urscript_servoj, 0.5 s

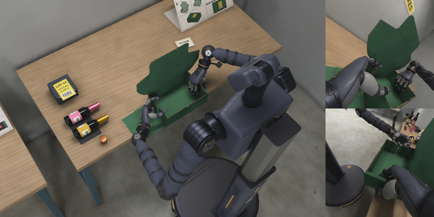R joints 35 35 -48 92 88 -86 -43, 401 -122 820, -39 -3 -92, 0 100 -4, 15, tips 16 38 122, 21 66 125, 4 69 125, -12 72 122, -28 74 109. L joints -8 29 -10 95 125 -45 -22, 438 126 867, -5 -99 -10, -99 6 -14, 61, tips 19 -10 124, 24 -86 125, 7 -86 125, -10 -41 65, -21 -39 59. Torso joints 714. Base. Camera -336 769 2502, 39 -34 -86, -60 -80 4
servoj([0.6091, 0.6149, -0.8391, 1.6027, 1.5403, -1.4933, -0.7558]) # right
rq_move(216) # right
set_thumb([0.016, 0.038, 0.122]) # right
set_index([0.021, 0.066, 0.125]) # right
set_middle([0.004, 0.069, 0.125]) # right
set_ring([-0.012, 0.072, 0.122]) # right
set_little([-0.028, 0.074, 0.109]) # right
servoj([-0.1448, 0.5000, -0.1812, 1.6564, 2.1836, -0.7891, -0.3863]) # left
rq_move(94) # left
set_thumb([0.019, -0.010, 0.124]) # left
set_index([0.024, -0.086, 0.125]) # left
set_middle([0.007, -0.086, 0.125]) # left
set_ring([-0.010, -0.041, 0.065]) # left
set_little([-0.021, -0.039, 0.059]) # left
set_torso([0.714])
set_base([0.000, 0.000, 0.0000])

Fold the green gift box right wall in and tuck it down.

servoj([0.6445, 0.5950, -0.8935, 1.6157, 1.4589, -1.5216, -0.7236]) # right
rq_move(255) # right
set_thumb([0.016, 0.042, 0.121]) # right
set_index([0.020, 0.061, 0.124]) # right
set_middle([0.004, 0.066, 0.124]) # right
set_ring([-0.012, 0.071, 0.122]) # right
set_little([-0.028, 0.073, 0.109]) # right
servoj([-0.1415, 0.4961, -0.1825, 1.6476, 2.1834, -0.7919, -0.3903]) # left
rq_move(90) # left
set_thumb([0.015, -0.009, 0.125]) # left
set_middle([0.006, -0.086, 0.125]) # left
set_base([0.000, 0.000, 0.0003])
